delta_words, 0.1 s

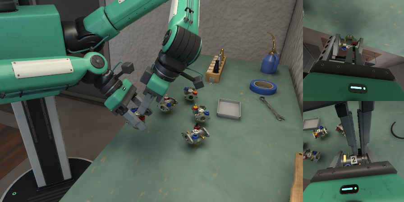R -14 393 582, 71 69 -15, -20 0 -98, 70. L -21 347 566, -45 89 9, -20 0 -98, 7. Camera 495, 1 50 87, 100 -1 0

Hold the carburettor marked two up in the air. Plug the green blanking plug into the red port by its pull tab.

R right 0 tipaway 0 close 10 L down 3 tipaway 0 close 7
